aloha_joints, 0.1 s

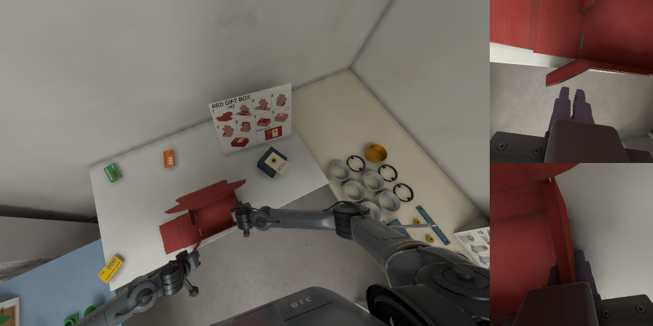R joints 19 20 -82 81 -2 -59 79, 343 -28 25, 37 3 -93, 10 -100 0, 13. L joints 10 61 -80 118 -12 -48 101, 198 210 104, 20 -15 -97, 8 -98 17, 9. Torso joints 639. Base. Camera 213 -17 966, 35 -11 -93, -30 -95 0
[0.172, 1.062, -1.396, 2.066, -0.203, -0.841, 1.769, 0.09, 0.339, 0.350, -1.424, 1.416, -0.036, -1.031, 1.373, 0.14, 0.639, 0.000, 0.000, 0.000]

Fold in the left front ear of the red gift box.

[0.175, 1.020, -1.416, 1.947, -0.175, -0.764, 1.752, 0.12, 0.345, 0.350, -1.445, 1.412, -0.011, -1.026, 1.371, 0.07, 0.638, 0.000, 0.000, 0.000]
